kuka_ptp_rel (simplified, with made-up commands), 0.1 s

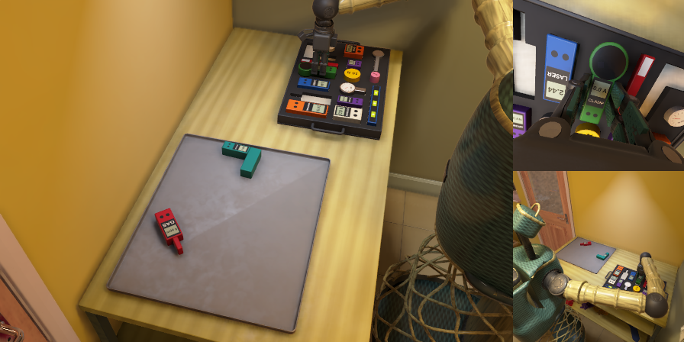R joints 114 73 58 106 95 80 22, 668 -500 871, -1 0 -100, 14 -99 0, 36. Torso joints 580. Base. Camera 326 936 1899, 26 -63 -73, -93 -38 0

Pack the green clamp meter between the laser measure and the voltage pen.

PTP_REL {A1 -0.11, A2 -0.09, A3 -0.08, A4 -0.03, A5 -0.04, A6 -0.16, A7 0.04}
GRIP(29.7)
